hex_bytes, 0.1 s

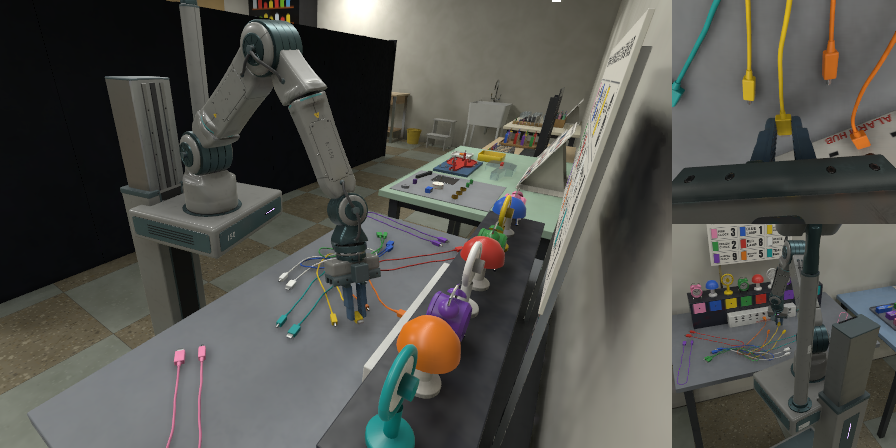R 65 485 598, 13 94 -32, 91 1 42, 17. Camera 526, 2 42 91, 100 -4 0

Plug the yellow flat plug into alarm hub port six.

79286F7DE77F7F868AFFE
